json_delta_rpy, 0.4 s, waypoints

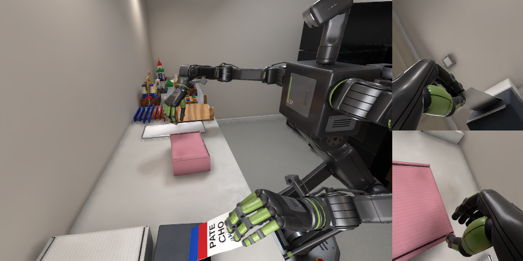R 591 -90 988, 2 1 -100, 67 74 2, 27, tips 15 26 124, 21 68 126, 4 68 125, -12 69 122, -27 71 109. L 477 451 976, 88 9 -47, -47 -6 -88, 0, tips 15 -42 124, 21 -52 126, 4 -55 125, -12 -50 121, -27 -50 109. Base. Camera 554 696 1312, -5 -90 -44, -100 8 -5

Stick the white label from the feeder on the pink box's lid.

{"right": {"position": {"x": 1.5, "y": 0.1, "z": -1.4}, "rotation": {"roll": 0.0, "pitch": 0.1, "yaw": 0.0}, "grip": 0.29, "thumb": {"thumb_x": 0.1, "thumb_y": -0.1, "thumb_z": 0.0}, "index": {"index_x": 0.3, "index_y": -0.2, "index_z": 0.2}, "middle": {"middle_x": 0.0, "middle_y": -0.1, "middle_z": 0.0}, "little": {"little_x": -0.1, "little_y": -0.2, "little_z": 0.0}}, "left": {"position": {"x": -4.5, "y": -22.2, "z": 52.2}, "rotation": {"roll": -0.1, "pitch": -0.1, "yaw": -0.5}, "thumb": {"thumb_x": 2.1, "thumb_y": -10.5, "thumb_z": -4.5}, "index": {"index_x": -0.9, "index_y": 8.8, "index_z": -3.5}, "middle": {"middle_x": 0.1, "middle_y": 3.4, "middle_z": -1.3}, "ring": {"ring_x": 0.3, "ring_y": 0.4, "ring_z": -0.4}, "little": {"little_x": 0.0, "little_y": 0.3, "little_z": 0.0}}, "base": {"forward": 0.2, "left": 0.0, "turn_left": 0.0}}
